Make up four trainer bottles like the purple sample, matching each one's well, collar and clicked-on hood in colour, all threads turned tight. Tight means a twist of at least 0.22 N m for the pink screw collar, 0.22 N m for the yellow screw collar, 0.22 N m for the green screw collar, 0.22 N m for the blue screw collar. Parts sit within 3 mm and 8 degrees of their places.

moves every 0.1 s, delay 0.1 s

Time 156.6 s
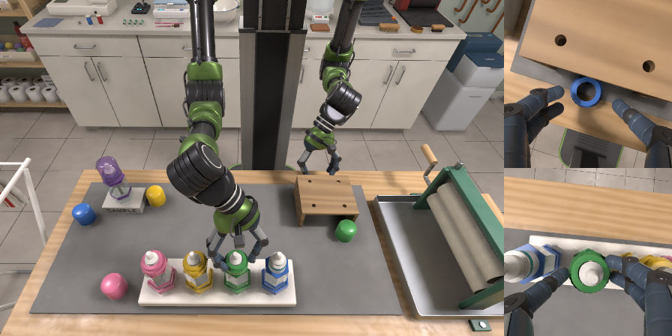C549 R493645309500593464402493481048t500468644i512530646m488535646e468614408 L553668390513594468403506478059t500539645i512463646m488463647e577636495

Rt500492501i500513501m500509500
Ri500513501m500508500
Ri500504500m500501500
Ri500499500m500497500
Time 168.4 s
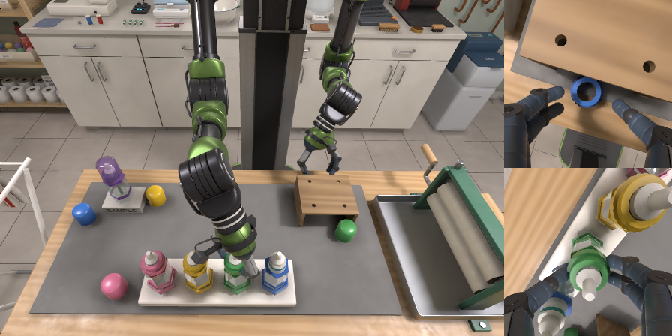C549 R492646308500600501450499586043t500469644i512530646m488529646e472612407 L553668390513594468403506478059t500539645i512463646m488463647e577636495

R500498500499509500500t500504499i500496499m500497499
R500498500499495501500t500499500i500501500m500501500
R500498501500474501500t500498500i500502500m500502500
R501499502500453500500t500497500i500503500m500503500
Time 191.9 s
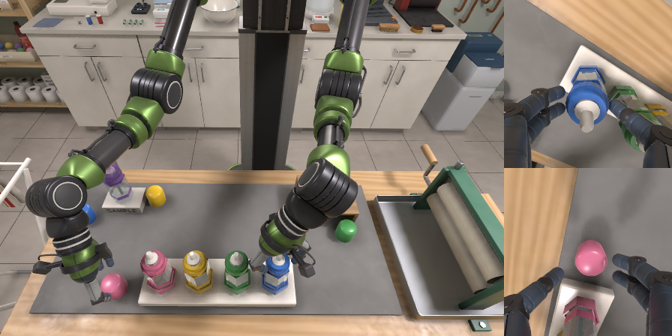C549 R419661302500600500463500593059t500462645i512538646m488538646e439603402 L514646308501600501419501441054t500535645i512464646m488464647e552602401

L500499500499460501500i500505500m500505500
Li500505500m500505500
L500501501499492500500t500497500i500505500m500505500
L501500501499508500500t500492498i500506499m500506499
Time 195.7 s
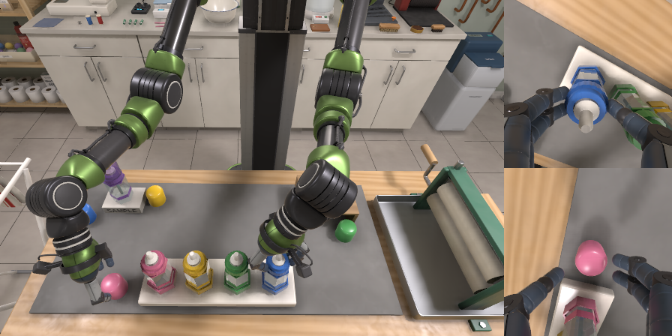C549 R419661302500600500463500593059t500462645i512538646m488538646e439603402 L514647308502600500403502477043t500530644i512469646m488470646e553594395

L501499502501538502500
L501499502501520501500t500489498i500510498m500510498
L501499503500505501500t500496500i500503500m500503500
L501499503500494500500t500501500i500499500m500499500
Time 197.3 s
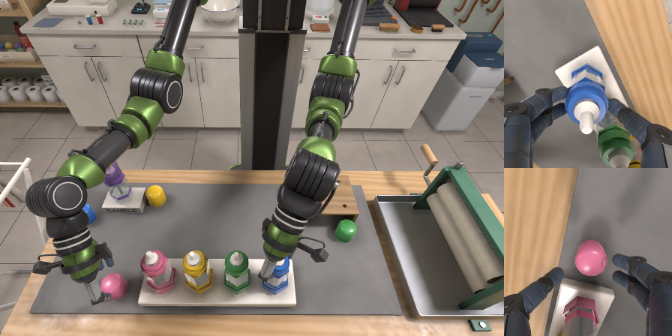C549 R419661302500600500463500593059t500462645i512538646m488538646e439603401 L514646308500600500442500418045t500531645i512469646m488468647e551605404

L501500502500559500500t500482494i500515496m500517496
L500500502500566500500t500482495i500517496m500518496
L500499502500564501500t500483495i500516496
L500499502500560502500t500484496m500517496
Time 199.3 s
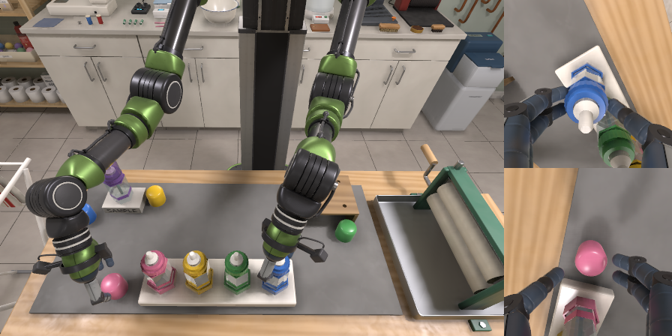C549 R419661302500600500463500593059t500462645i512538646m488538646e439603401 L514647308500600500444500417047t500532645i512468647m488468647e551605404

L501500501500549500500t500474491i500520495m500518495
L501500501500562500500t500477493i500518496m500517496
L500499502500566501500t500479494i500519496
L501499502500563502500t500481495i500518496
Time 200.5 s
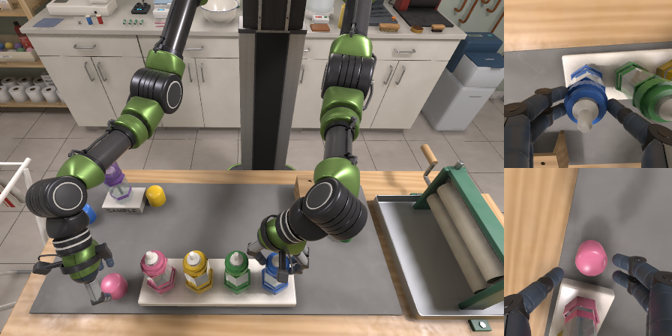C549 R419661302500600500463500593059t500462645i512538646m488538646e439603401 L514647308500600500401500512046t500531645i512467647m488468646e553586391

L501499502500439501500t500503500i500496500m500496500
L501499502499435501500i500498500
L501498501499434501500t500503500
L500498501499444501500t500496501i500505500m500505500
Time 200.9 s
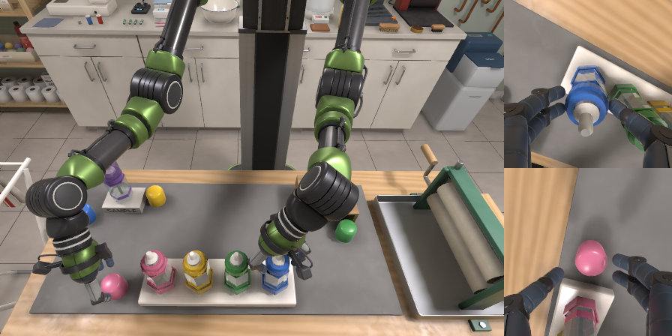C549 R419661302500600500463500593059t500462645i512538646m488538646e439603402 L514647308501600501416501446053t500534645i512464647m488464646e552602401

L500498500499463501500t500496501m500505500
L500499500i500505500
Lt500497500i500505500m500505500
L501500501t500491498i500507499m500506499
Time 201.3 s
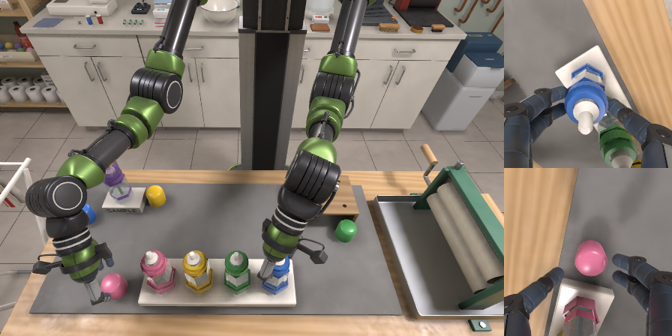C549 R419661302500600500463500593059t500462645i512538646m488538646e439603401 L514647308500600500443500418047t500531646i512467647m488468646e551605404

L501500502499500500500t500482495i500514497m500513498
Lt500478492i500517495m500516496
Lt500481494i500516496m500515497
L501500501
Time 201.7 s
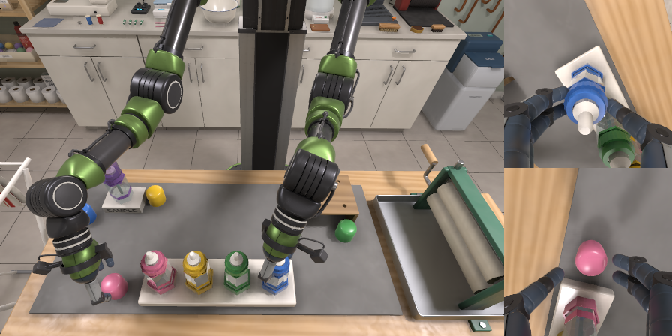C549 R419661302500600500463500593059t500462645i512538646m488538646e439603401 L514647308500600500444500417043t500529645i512468647m488469646e551605404

Lt500484496
Li500515497m500514497
L501500501500512500500t500485496m500513497
L501500502500532500500i500514497
L501500502500551500500t500485496
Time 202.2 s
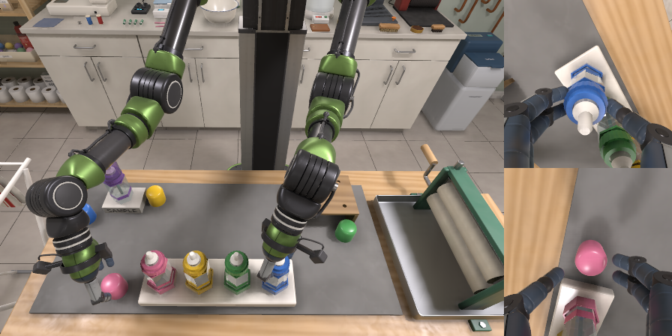C549 R419661302500600500463500593059t500462645i512538646m488538646e439603401 L514647308501600500435501424043t500529645i512468646m488469646e551604403

L501500502500563501500m500512497
L501500502500566501500
L501499502500562502500
L500499502500556502500
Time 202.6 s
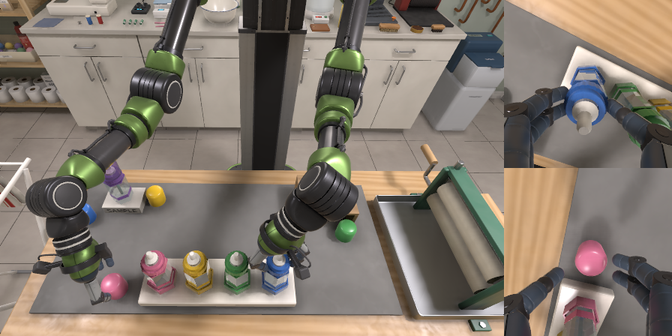C549 R419661302500600500463500593059t500462645i512538646m488538646e439603401 L514647308501600500402501482043t500529645i512468646m488469646e553594395

L501499502500542502500
L501499503500524501500t500487497i500512498m500511498
L501499503500508501500t500494499i500506499m500505499
L501499503500498500500t500501500i500499500m500499500
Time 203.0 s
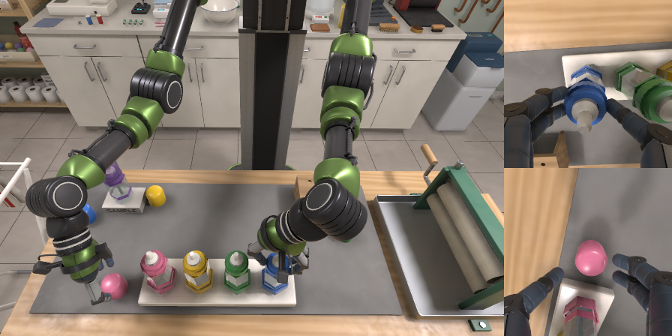C549 R419661302500600500463500593059t500462645i512538646m488538646e439603401 L514647308500600500401500516043t500529645i512468647m488469646e552584390

L501499503500481500500t500502500i500498500m500498500
L501499502500462500500t500503500i500497500m500497500
L501499502500446500500t500503500i500496500m500496500
L501499502500438501500t500503500m500496500
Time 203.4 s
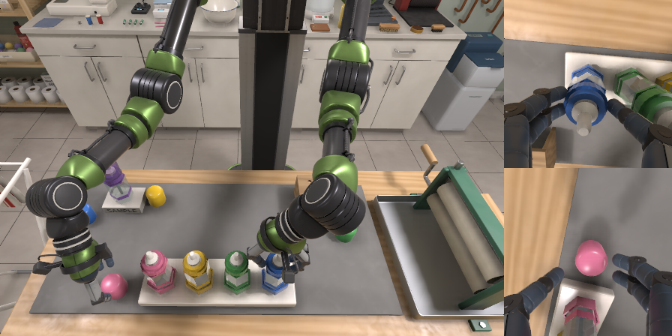C549 R419661302500600500463500593059t500462645i512538646m488538646e439603402 L514647308501600500401501485050t500533645i512465647m488466646e553594395

L501498502499435501500t500504500i500498500m500498500
L501498501499435501500t500499500i500502500m500501500
L500498501499447501500t500496500i500505500m500505500
L500499500499466501500
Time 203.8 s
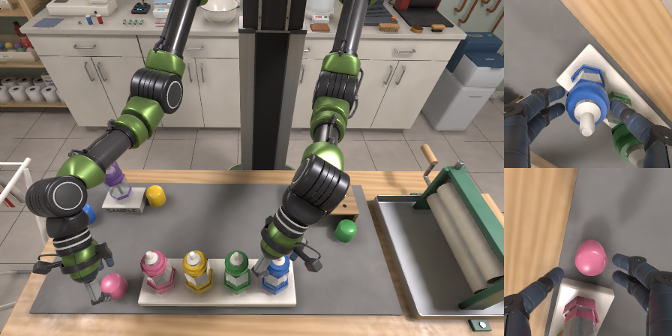C549 R419661302500600500463500593059t500462645i512538646m488538646e439603402 L514647308500600501433501425051t500534645i512465647m488465646e551604403

Lt500496500i500505500
L501500501499496500500t500501500i500501500m500504500
L501500501499515500500t500494499i500505499m500504500
L501500502500537500500t500484496i500513497m500511498
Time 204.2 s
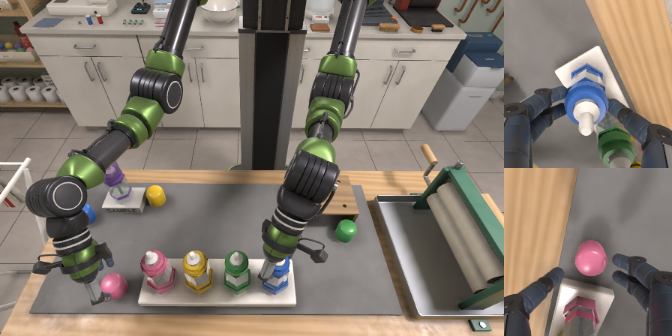C549 R419661302500600500463500593059t500462645i512538646m488538646e439603401 L514647308500600500443500418047t500532645i512467647m488469646e551605404

L501500502500555500500t500475492i500519495m500517496
L500500502500565500500t500478493
L500499502500565501500
L501499502500561502500t500481494i500518496m500515496
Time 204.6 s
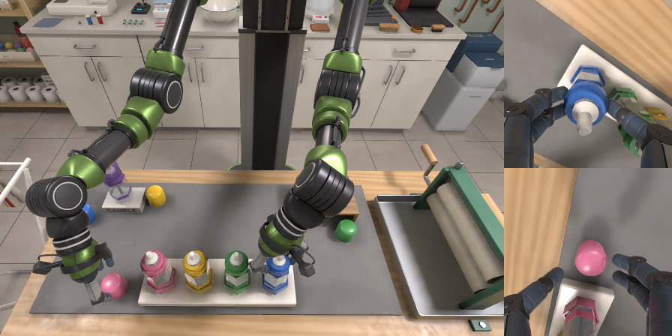C549 R419661302500600500463500593059t500462645i512538646m488538646e439603401 L514647308502600500405502469042t500529644i512468646m488470646e553597397

L501499502500554502500t500482495i500517496m500515497
L501499502500538502500t500483495m500514497
Lt500486497i500513498m500511498
L501499503500506501500t500495499i500505499m500504499
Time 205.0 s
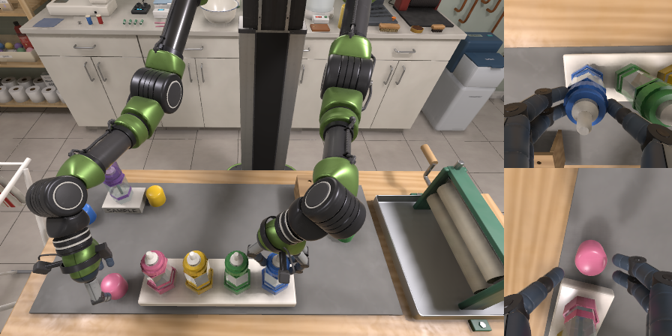C549 R419661302500600500463500593059t500462645i512538646m488538646e439603401 L514647308501600500401501515043t500529644i512468646m488470646e552584390

L501499503500495501500t500501500i500499500m500499500
L501499503500477500500t500502500i500498500m500498500
L501499502500459500500t500503500i500497500m500497500
L501499502500445500500t500503500i500496500m500496500
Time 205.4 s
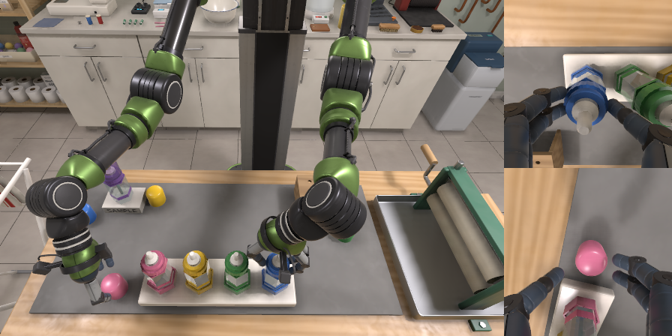C549 R419661302500600500463500593059t500462645i512538646m488538646e439603401 L514647308501600500400501504047t500531645i512466646m488468646e553587391

L501499502500437501500t500503500
L501498502499434501500t500503500i500499500
L501498501499436501500t500498501i500503500m500503501
L500498501498451501500t500496501i500505500m500504501
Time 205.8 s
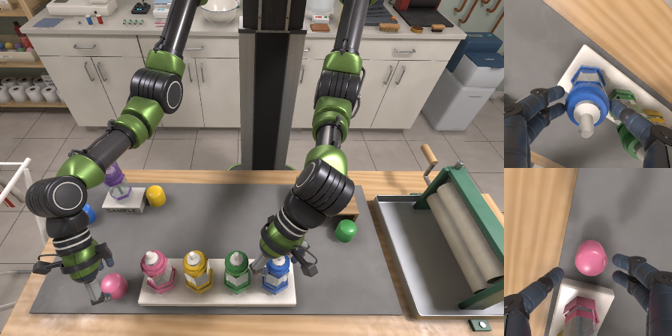C549 R419661302500600500463500593059t500462645i512538646m488538646e439603402 L514647308501600501425501434053t500534645i512464646m488465646e552603402

L500499500498470501500
Lt500497500i500505500m500505500
L501500501500498500500t500499500i500500501m500501500
L501500502500519500500t500491498i500506499m500507499
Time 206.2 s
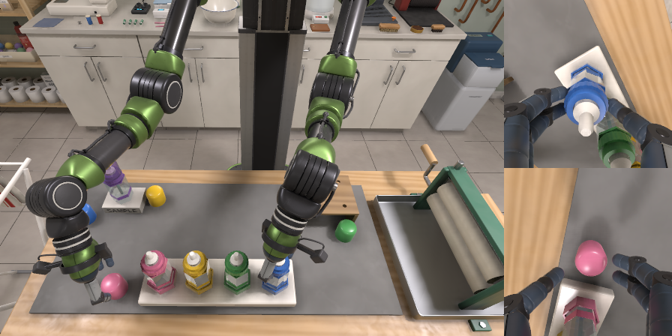C549 R419661302500600500463500593059t500462645i512538646m488538646e439603401 L514647308500600500444500417046t500531646i512467647m488468647e551605404

L501500502500541500500t500482495i500513497m500513497
L501500502500558500500t500478493i500517496m500517496
L500500501500566501500t500482494i500515496m500515496
L500499502500564501500t500483495i500515497
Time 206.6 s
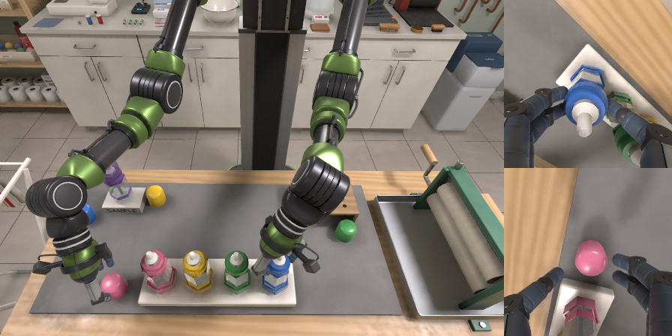C549 R419661302500600500463500593059t500462645i512538646m488538646e439603401 L514648308501600500415501447042t500528645i512468646m488469647e552602401

L500499502500559502500t500485496i500514497m500514497
L501499502500551502500t500486496m500513497
L501499502500535502500i500513497
L501499503t500489497i500510498m500510498
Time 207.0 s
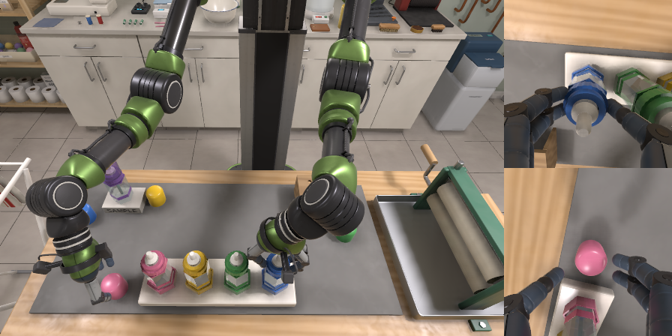C549 R419661302500600500463500593059t500462645i512538646m488538646e439603401 L514648308501600500401501511043t500529645i512468646m488469646e552585390

L501499503500505501500t500496500i500503500m500503500
L501498503500494500500t500501500i500499500m500499500
L501499503500475500500t500502500i500498500m500498500
L501499502500455500500t500503500i500497500m500497500
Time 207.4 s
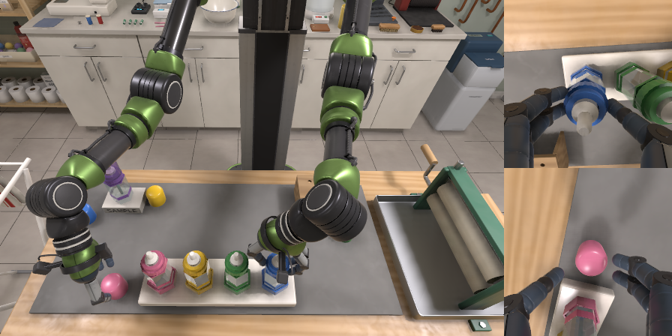C549 R419661302500600500463500593059t500462645i512538646m488538646e439603401 L514648308500600500401500512046t500530645i512467647m488468647e552584390

L502499502500440500500t500504500i500496500m500496500
L501498502500433501500t500506500i500496500m500496500
L501498502499430501500i500499500
L500498501498431501500t500497501i500504500m500504500
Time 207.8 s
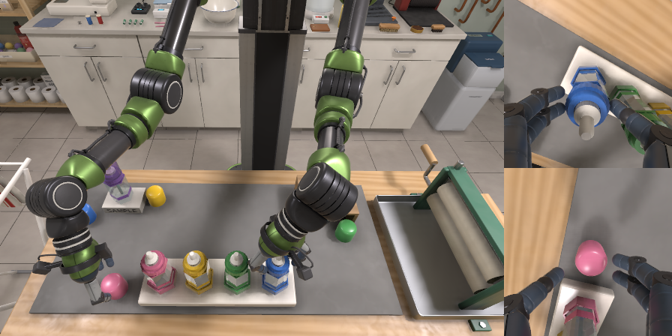C549 R419661302500600500463500593059t500462645i512538646m488538646e439603402 L514648308501600501412502452054t500535645i512463646m488464647e553598398

L500498500498447501500t500489501i500512500m500512500
L500499500498467501500i500512500
Lt500498500i500502500m500502500
L501500501499495500500t500490497i500506498m500507498
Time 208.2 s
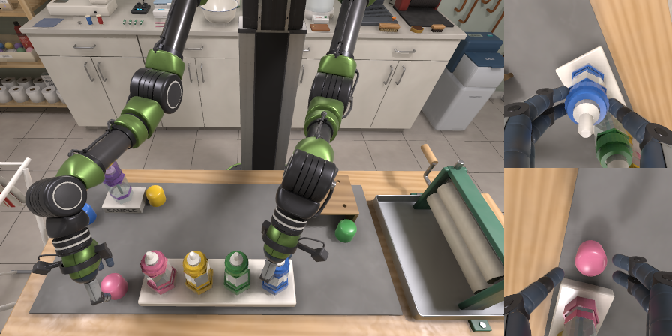C549 R419661302500600500463500593059t500462645i512538646m488538646e439603401 L514647308500600500451500413045t500531646i512469647m488469647e550605405

L501501501t500481493i500514496m500514496
L501501501500501500500t500475490i500519494m500519494
Lt500477491i500519495
Lt500476492i500521495m500521495
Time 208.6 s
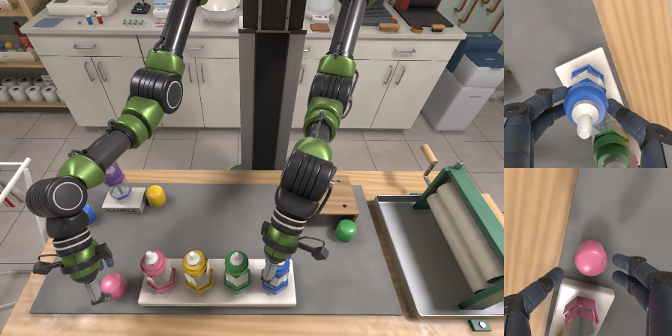C549 R419661302500600500463500593059t500462645i512538646m488538646e439603401 L514648308500600500452500412042t500528644i512469646m488469646e550605405

L501499501m500521495
hold
L501499501500502500500
L500499501500517500500
L500499502500535500500
L501499502499542501500
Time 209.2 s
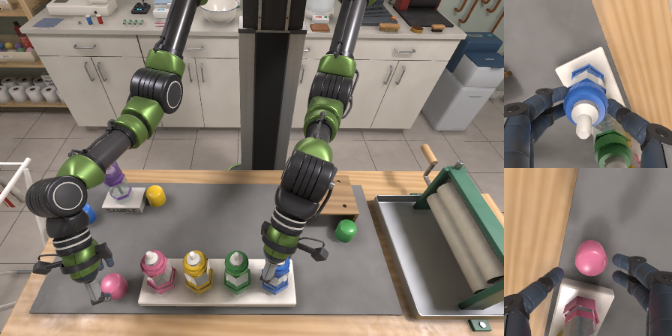C549 R419661302500600500463500593059t500462645i512538646m488538646e439603401 L514648308500600501448501415042t500528645i512469646m488469646e550605404

L501499502499539501500
L501499501499533501500
L500499501500530501500
L500499501500529501500
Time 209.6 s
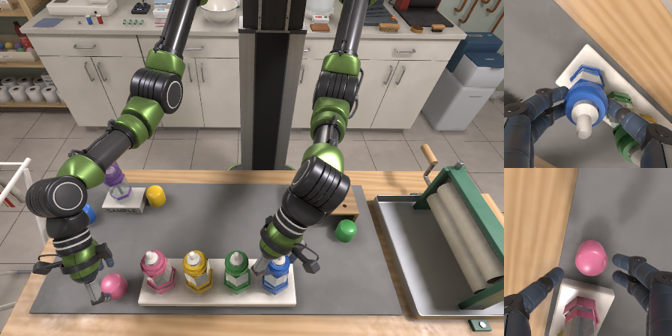C549 R419661302500600500463500593059t500462645i512538646m488538646e439603401 L514648308501600500415501447042t500528645i512469646m488470646e553601400

L500499502500528501500
L501499502500528501500
L501499502500527501500
L501499502500527501500
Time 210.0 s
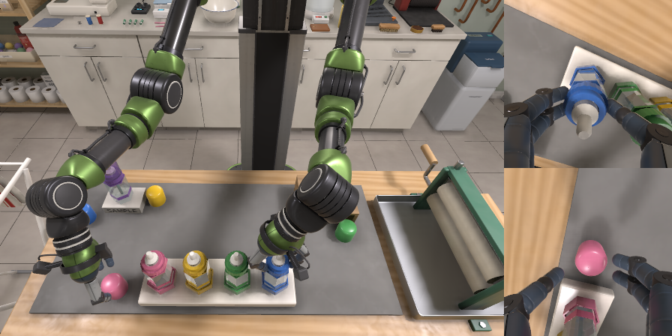C549 R419661302500600500463500593059t500462645i512538646m488538646e439603401 L514648308501600500403501475042t500528645i512469646m488470646e553595396

L501499502500527501500
L501499502500528501500
L501499502500527501500
L501499502500520501500
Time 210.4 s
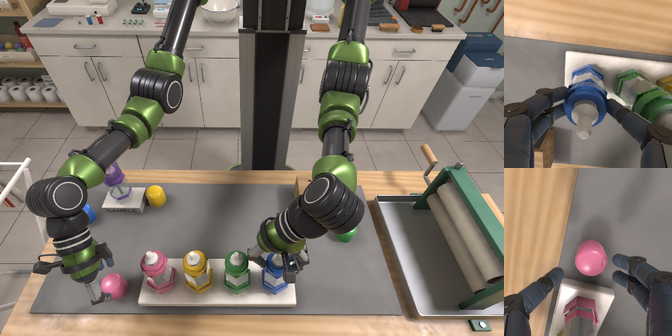C549 R419661302500600500463500593059t500462645i512538646m488538646e439603402 L514648308501600500400501501042t500528645i512469646m488469646e553589392

L501499503500512501500
hold
hold
L501499502500500500500
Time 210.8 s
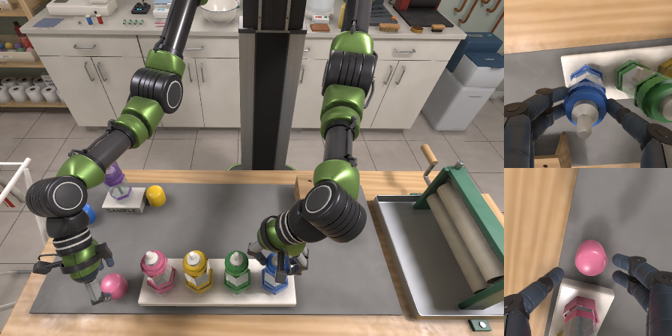C549 R419661302500600500463500593059t500462645i512538646m488538646e439603401 L514648308500600500402500518042t500528645i512469646m488469646e552582389

hold
hold
hold
hold
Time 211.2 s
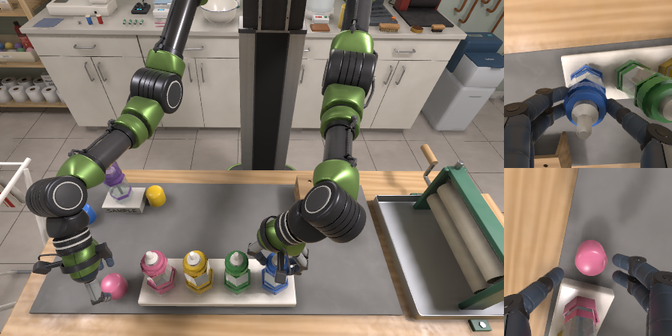C549 R419661302500600500463500593059t500462645i512538646m488538646e439603401 L514648308501600500402501518042t500528645i512469646m488469646e552582389

R501510503 Lt500482495i500516496m500516496
R500521504 Lt500494499i500506499m500506499
R500531504 Lt500501500i500499500m500499500
R500533503t500504500i500496500m500496500 L501498503t500502500i500498500m500498500
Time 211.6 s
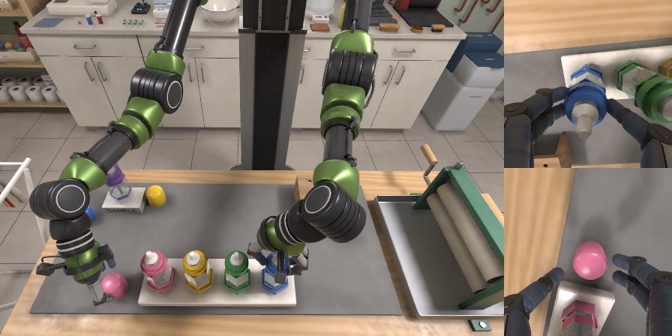C549 R419665303500600500463500593059t500462645i512538646m488538646e439603402 L514648308501600500402501518043t500529645i512469646m488469646e552582389

R501528502i500495500m500495500 Lt500503500i500497500m500497500
R501521502t500505500 Lt500504500i500496500m500496500
R502512502t500504500i500495500m500495500 L502498503t500507500i500494500m500494500
Rt500504500i500495500m500495500 Li500496500m500494500
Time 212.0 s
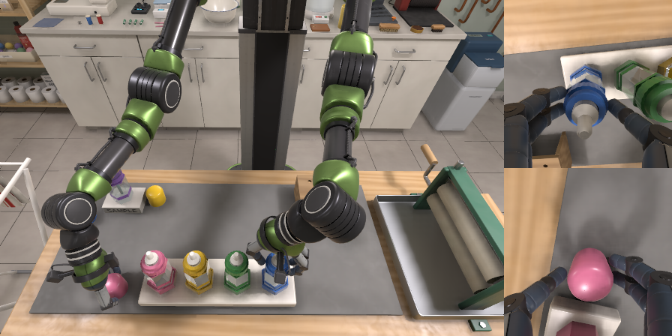C549 R418675303500600500463500593050t500466645i512533646m488533646e439601400 L514648308501600500402501518053t500534645i512464646m488464647e552582389

Rt500504500i500495500m500495500 Li500498500m500497500
R501499502t500506499i500496499m500495499
Rt500515496i500490497m500489497 Lm500501500
R501499502t500523492i500484495m500482495 Lt500501500
Rt500521494m500483496
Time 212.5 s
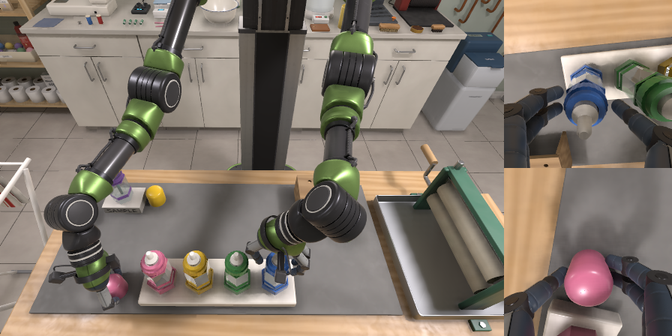C549 R418675303500600500463500593043t500469645i512529646m488530646e439601400 L514648308501600500402501518059t500538645i512462646m488461646e552583389

Ri500485497m500482496
Rt500518495m500483496 L502498504t500501501
Ri500486497
Rt500517496i500487497m500484496
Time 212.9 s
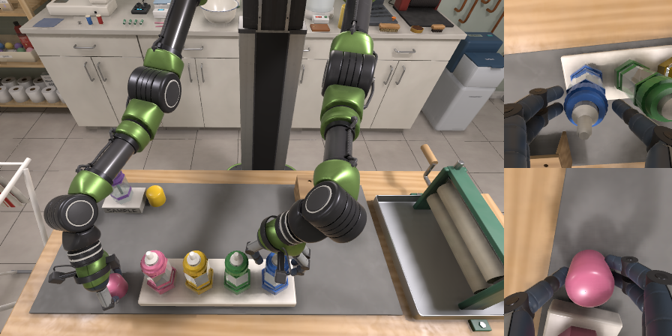C549 R418675303500600500463500593042t500471644i512528646m488530646e439601400 L514648308501600500402501518060t500539645i512462646m488462647e552583389

Rt500516496i500488497
Rt500515497m500485497
Rm500486497
Rt500515497i500489498
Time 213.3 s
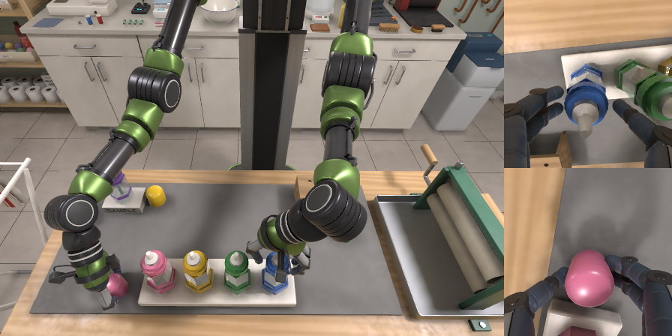C549 R418675303500600500463500593042t500470644i512528646m488530646e439601400 L514647308501600500402501518060t500540646i512462646m488462647e552583389

Rt500514497
R501493502i500490498m500488498 L502493504
R501483502t500513497i500491498 L502484504500499500500
R501468502 L508475508500496500500
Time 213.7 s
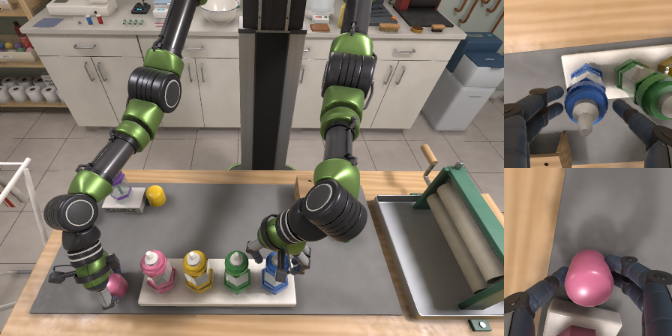C549 R418674303500600500463500593042t500470645i512528646m488530646e439602401 L514646308501600500402501518060t500540646i512462646m488462647e552585390

R501452502t500512497m500489497 L517469515500492500500
R503440502500501500500t500511497i500492498 L529469524500487500500
R506432502 L541475535500481500500
R512431504500502500500m500489498 L552482544500475501500
